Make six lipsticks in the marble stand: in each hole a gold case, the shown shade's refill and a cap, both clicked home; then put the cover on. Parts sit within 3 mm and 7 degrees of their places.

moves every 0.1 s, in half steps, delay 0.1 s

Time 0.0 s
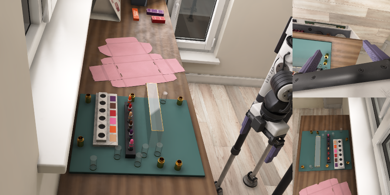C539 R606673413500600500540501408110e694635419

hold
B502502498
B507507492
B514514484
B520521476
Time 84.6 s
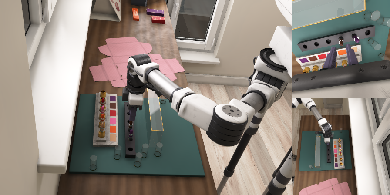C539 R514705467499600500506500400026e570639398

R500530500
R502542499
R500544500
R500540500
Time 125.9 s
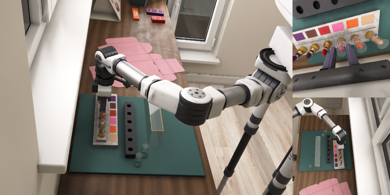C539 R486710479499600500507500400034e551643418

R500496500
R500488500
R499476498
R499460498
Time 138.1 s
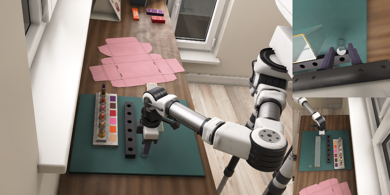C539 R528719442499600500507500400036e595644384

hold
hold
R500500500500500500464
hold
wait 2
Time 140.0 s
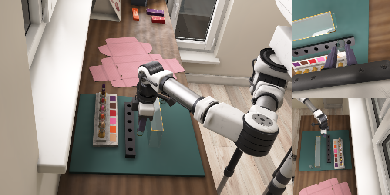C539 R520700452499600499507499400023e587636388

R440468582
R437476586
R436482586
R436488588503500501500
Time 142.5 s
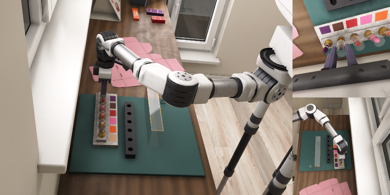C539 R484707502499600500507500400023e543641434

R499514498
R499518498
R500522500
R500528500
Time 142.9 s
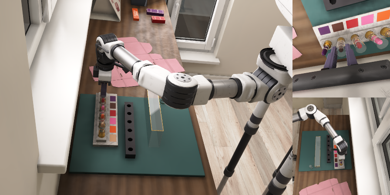C539 R484709502499600500507500400023e543643434

R500534500
hold
hold
R499518498
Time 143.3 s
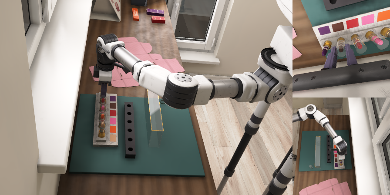C539 R484710502498600500507500400023e543643434

R499504498499500498513
R500502500
R500502500
hold
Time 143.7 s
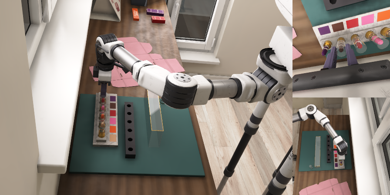C539 R484710502499600500507500400024e543643434

R500496500
R500484500
R500470500
R500450500
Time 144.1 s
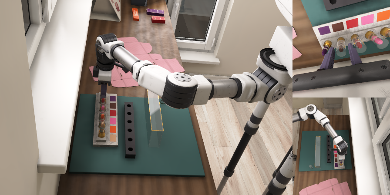C539 R484709502499600500507500400036e543642434

R504438500
R524444506
R546460514
R574474522
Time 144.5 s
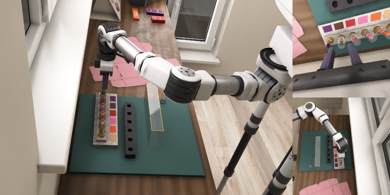C539 R486697503499600500507500400036e544636433

R595488528
R604494529
R607500530
R607504530
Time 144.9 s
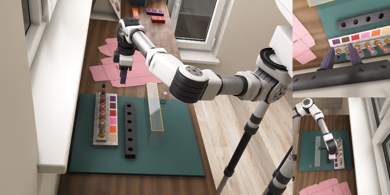C539 R505693508499600500507500400036e547632428

R606508533
R605514531500500500500
R603520532
R598528530
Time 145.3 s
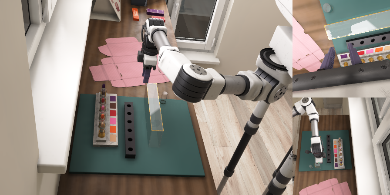C539 R528695515498600500507500400036e548629427

R588538527
R568548520
R546554514
R525548507
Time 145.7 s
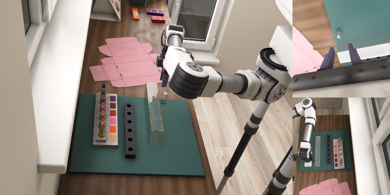C539 R546703520498600500507500400036e546630431

R510534503
R503518501
hold
hold
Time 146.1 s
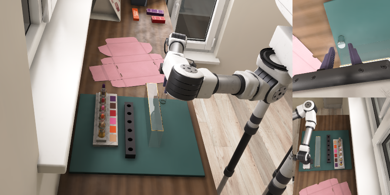C539 R550710521499600500507500400036e545634433

hold
R499510498
R499522498
R500532500
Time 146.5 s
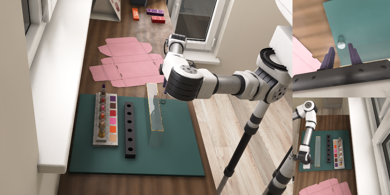C539 R550712521499600500507500400036e544634433

R500536500
R500532500
R499524498
R499514498
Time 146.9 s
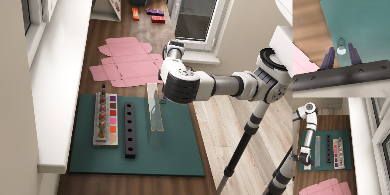C539 R550719521499600500507500400036e543638434

R500508500
hold
hold
R500500500500500500464
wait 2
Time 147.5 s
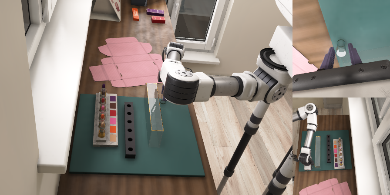C539 R550720521499600500507500400036e543639434

hold
hold
hold
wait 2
R500486500
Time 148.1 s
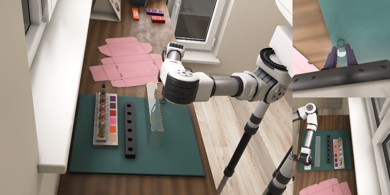C539 R550720521499600500507500400023e543639434

R500470500
R500444500
R497422499
R491408499
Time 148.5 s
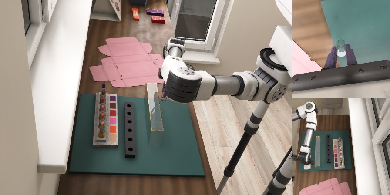C539 R550716521499600500507500400023e544635433

R478408498
R457422496
R439440492
R419466492
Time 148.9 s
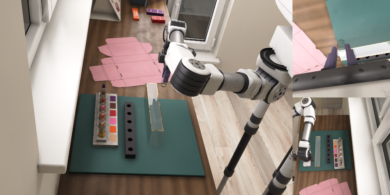C539 R545695520499600500507500400023e547627431

R406488490
R397498490
R393500487
R393502487
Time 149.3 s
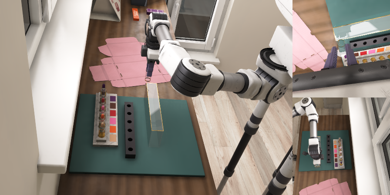C539 R525690518499600500507500400023e547628431

R392504488
R392506488
R394506489
R401510490
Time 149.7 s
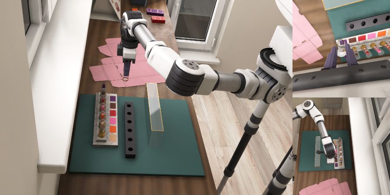C539 R502691515500600500507500400023e544631436

R416514490
R444518495
R471518499
R491514499500500500500
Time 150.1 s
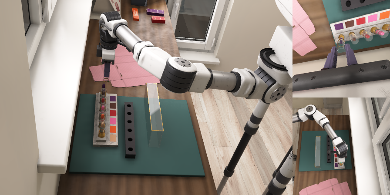C539 R484694513499600500507500400023e541635443

hold
hold
hold
R499510503
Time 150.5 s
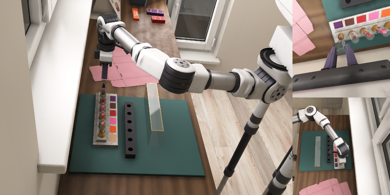C539 R483696513499600500507500400023e540636443

R499524503
R499538503
R500544500
R500542500
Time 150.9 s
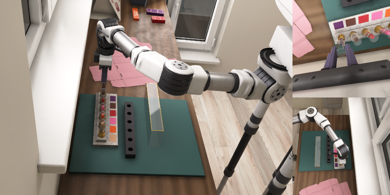C539 R483701514499600500507500400023e540638444

R500532500
R500520500
R499514498
R499514498
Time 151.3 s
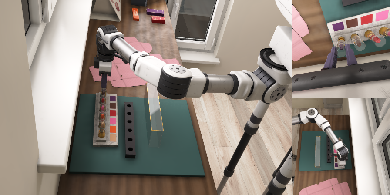C539 R483708514499600500507500400023e539642444

R500514500
R500518500
R500520500
R500528500
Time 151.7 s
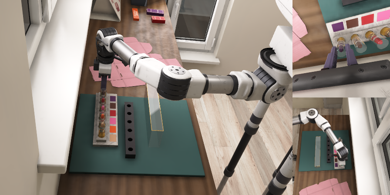C539 R483710514499600500507500400023e539643444

R500532500
R500534500
hold
hold
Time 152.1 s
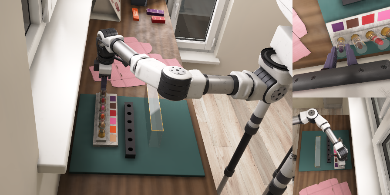C539 R483710514498600500507500400023e539644444

hold
R500516500
R500504500499500498513
R502502499
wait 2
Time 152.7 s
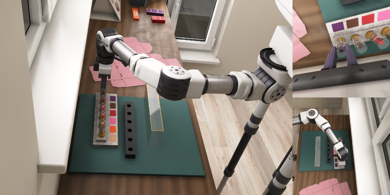C539 R483710514499600499507500400024e539643444

R501496502
R501486502
R500474500
R500460500500496500500
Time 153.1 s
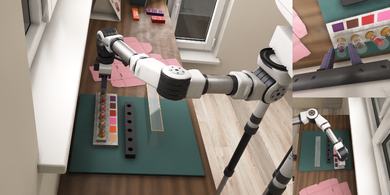C539 R483709514499600500507500400036e539643444

R502450499500490500524
R506450500500480500500
R513456501502470499500
R524466501500466500500
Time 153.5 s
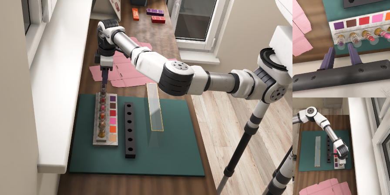C539 R484700514499600500515500401036e540638443

R534472499500464500500
R540478499500464500500
R543484500500464500500
R544490502500464500500
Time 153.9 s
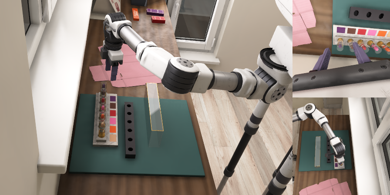C539 R490693513499600500540500409060e542633440

R545494499500464500500
R545498499500464500500
R546500501502464499500
R546502501502464499500
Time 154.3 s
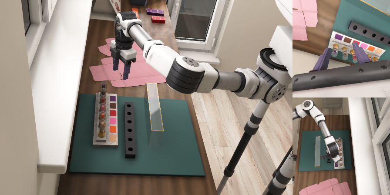C539 R500691514498600499564500423060e545629435

R545502499500464500500
R546500501500464500500
R546502501500464500500
R545502499500464500500
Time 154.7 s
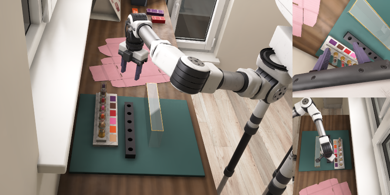C539 R510692514499600499582501443060e547626432

R548502500500464500500
R548504500502464499500
R545506499502464499500
R543506500500464500500e504504490
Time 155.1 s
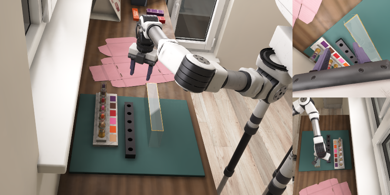C539 R520692514499600499594501467060e550623429

R544508502500464500500e498520490
R543514500500464500500e500514489
R540516499500466500500
R528520500500476500500
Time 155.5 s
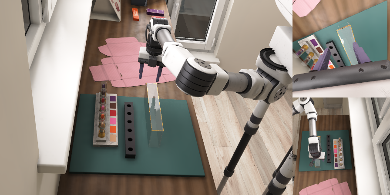C539 R530694514499600499600501494060e550624427

R513522501502488499500
R504516500
R500506500499498498500
hold
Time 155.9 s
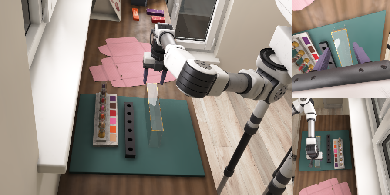C539 R534698514499600500600501505060e550625427

hold
R500500489
R502500478
R503502458
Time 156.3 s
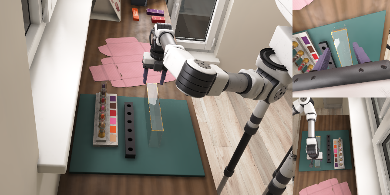C539 R534698513500600499600500506060e550625426

R504506440
R505508427502500499500
R504510425
R504516429
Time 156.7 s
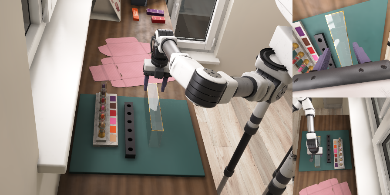C539 R535699501500600500600500506060e557625416

R504526440
R501538461
R501544480
R500540494
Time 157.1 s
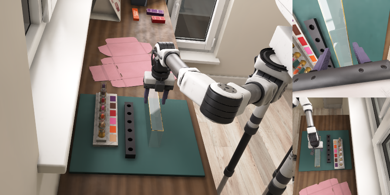C539 R535705489500600500600500506060e565628405

R499528498
R500514500
hold
R500500500502500499500
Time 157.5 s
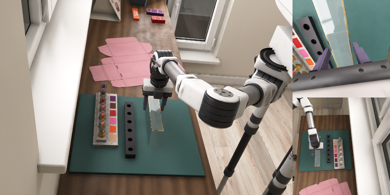C539 R535711488500600500600500506060e564631405

hold
hold
R503500501500500500495
hold
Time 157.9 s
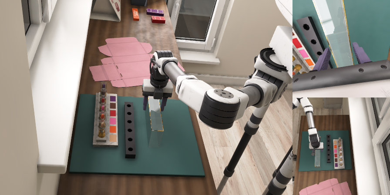C539 R535711488500600501600500506060e565632405

R502500499500500500495
R500500500
R500500500500500500495
hold
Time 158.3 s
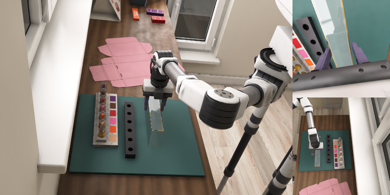C539 R536711488500600501600500506055e565632405

R500500500500500500495
hold
R500500500500500500495
hold
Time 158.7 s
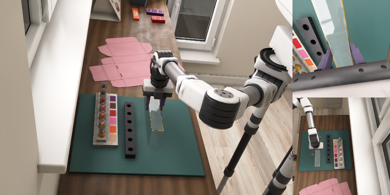C539 R536711488500600501600500506045e565632405

R500500500500500500495
R500496500
R500486500
R498470501
R494446500
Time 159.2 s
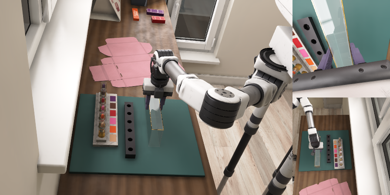C539 R536710488500600501600500506044e565631405

R487426499
R471418499
R456424498
R438436497
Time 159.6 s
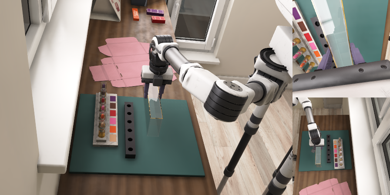C539 R531694488500600501600500506044e567625405

R425448496
R412458495
R403468496
R396480494
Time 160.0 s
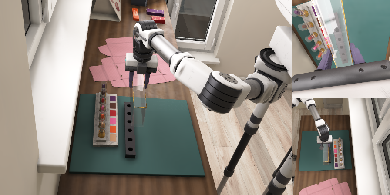C539 R514683487501600501600499506044e564622410

R396488492500498500500
R400496493
R412502495
R438508497
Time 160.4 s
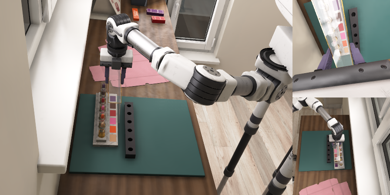C539 R492681485501600501600499507044e555624419

R467512498
R487508499
hold
R500500500
